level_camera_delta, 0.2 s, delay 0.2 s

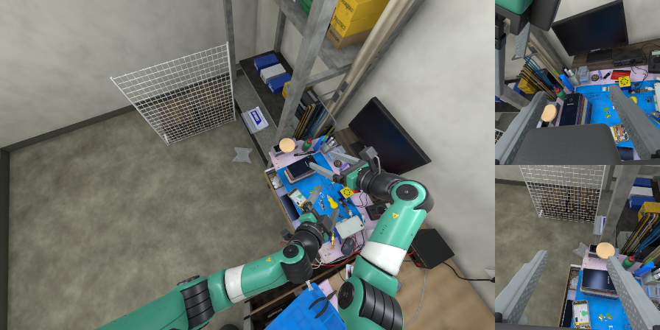R 244 553 232, -41 66 63, 87 7 49, 76. L 249 584 108, 58 48 66, 58 33 -75, 80. Base. Camera 1037, 0 93 36, 100 0 0

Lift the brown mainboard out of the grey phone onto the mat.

R549525450476486475500 L500500500 B500500500
